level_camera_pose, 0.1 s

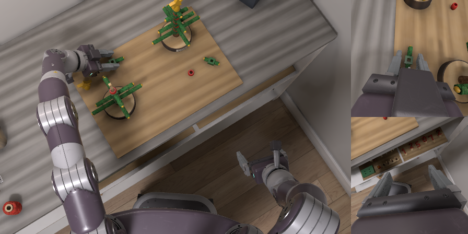R 247 1193 168, -17 80 57, 96 0 29, 94. L -210 1310 499, 67 69 29, 40 -1 -92, 41. Base. Camera 2163, 1 97 22, 100 -1 0
R562798292483580557596500529094 L448827375567569529540499408041 B500500500

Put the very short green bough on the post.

L448829375567569529540499409041
